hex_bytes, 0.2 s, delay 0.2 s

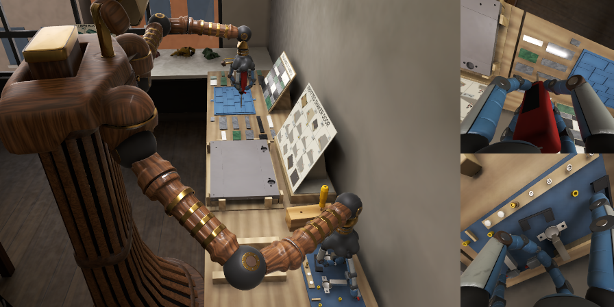R 366 1057 827, 0 100 0, 96 0 29, 7, tips 0 -13 163, 131 0 169, 0 13 163, -125 0 173. L 59 814 1817, -1 100 0, -92 -1 38, 39, tips 0 30 178, 30 0 178, 0 -28 177, -28 0 177. Base. Camera 1097, 0 57 82, 100 1 0

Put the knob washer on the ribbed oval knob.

9D279E6B58068076E8FFF8008008007C380081F800800800800800800800800800800800800E0D800800800800800800800800800800800800800800800
